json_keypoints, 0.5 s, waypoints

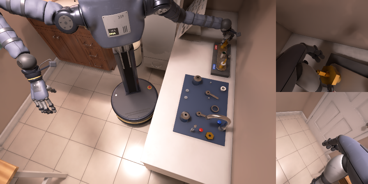R 352 -410 322, 0 0 -100, 100 0 0, 96, tips 15 -12 123, 21 106 124, 4 106 125, -13 107 122, -28 104 102. L 19 792 88, 0 0 -100, 40 -92 0, 65, tips 15 -4 124, 24 -85 125, 6 -84 125, -10 -40 66, -21 -39 59. Base. Camera 800 0 1011, -49 3 -87, 21 97 -8
{"right": {"points": [351.6, -410.5, 442.1, 293.5, -410.3, 322.1, 409.5, -410.3, 322.0], "thumb": [14.9, -12.1, 123.1], "index": [21.1, 105.7, 124.2], "middle": [3.9, 106.3, 125.3], "ring": [-12.5, 106.7, 121.6], "little": [-28.2, 104.4, 102.2]}, "left": {"points": [18.6, 791.9, 208.2, 35.7, 752.6, 88.3, 1.4, 830.6, 88.1], "thumb": [14.9, -4.1, 124.2], "index": [23.7, -84.8, 125.0], "middle": [6.3, -84.0, 125.4], "ring": [-10.1, -40.4, 66.0], "little": [-21.2, -38.9, 59.4]}, "base": [0.0, 0.0, 0.000]}

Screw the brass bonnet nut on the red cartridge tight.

{"right": {"points": [351.2, -409.2, 442.7, 293.1, -409.1, 322.8, 409.1, -409.1, 322.7], "thumb": [14.9, -12.0, 123.1]}, "left": {"points": [21.9, 790.8, 208.2, 24.8, 781.1, 88.2, 19.1, 800.3, 88.2], "thumb": [18.4, -51.6, 113.7], "index": [21.6, -61.1, 121.6], "middle": [5.7, -61.8, 119.3], "ring": [-10.1, -40.4, 63.0], "little": [-20.7, -39.4, 56.9]}, "base": [0.1, 0.0, -0.001]}
